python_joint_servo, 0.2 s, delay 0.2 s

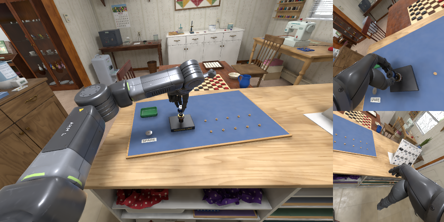R joints 9 130 28 120 111 -62 47, 429 -264 300, 0 0 -100, 100 0 0, 96, tips 15 -12 123, 21 106 124, 4 106 125, -13 107 122, -28 104 102. L joints 104 39 -87 86 56 -102 96, 623 286 129, 0 0 -100, -58 -82 0, 21, tips 17 -29 124, 24 -64 125, 7 -65 124, -10 -42 56, -22 -42 51. Torso joints 191. Base. Head 31 29. Camera 161 52 492, 66 46 -60, 52 -85 -8
right.servo_j([0.154, 2.262, 0.492, 2.092, 1.942, -1.083, 0.816])
right.gripper.move(0.096)
right.move_thumb(0.015, -0.012, 0.123)
right.move_index(0.021, 0.106, 0.124)
right.move_middle(0.004, 0.106, 0.125)
right.move_ring(-0.013, 0.107, 0.122)
right.move_little(-0.028, 0.104, 0.102)
left.servo_j([1.817, 0.678, -1.513, 1.499, 0.979, -1.787, 1.670])
left.gripper.move(0.021)
left.move_thumb(0.017, -0.029, 0.124)
left.move_index(0.024, -0.064, 0.125)
left.move_middle(0.007, -0.065, 0.124)
left.move_ring(-0.010, -0.042, 0.056)
left.move_little(-0.022, -0.042, 0.051)
torso.move(0.191)
base.move(0.000, 0.000, 0.000)
head.move(0.550, 0.500)

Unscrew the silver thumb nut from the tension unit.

right.servo_j([0.151, 2.261, 0.490, 2.092, 1.940, -1.080, 0.816])
left.servo_j([1.773, 0.924, -1.447, 1.624, 1.166, -1.251, 0.776])
left.gripper.move(0.027)
left.move_thumb(0.016, -0.027, 0.124)
left.move_index(0.024, -0.068, 0.125)
left.move_middle(0.007, -0.069, 0.125)
left.move_ring(-0.009, -0.042, 0.056)
base.move(0.000, 0.000, -0.001)
